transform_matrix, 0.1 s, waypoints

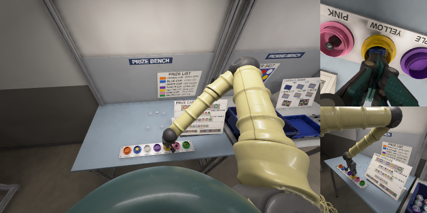R 486 -128 50, 27 -2 -96, 9 100 0, 0. Base. Camera 130 -14 827, 69 -12 -71, -17 -99 0
matrix: -0.960 0.086 0.266 0.486 0.082 0.996 -0.024 -0.128 -0.267 -0.001 -0.964 0.050; gripper: 0.000
base: 0.000 0.000 0.000

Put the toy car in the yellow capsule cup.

matrix: -0.932 0.257 0.257 0.487 0.247 0.966 -0.070 -0.128 -0.267 -0.001 -0.964 0.048
base: 0.000 0.000 0.001
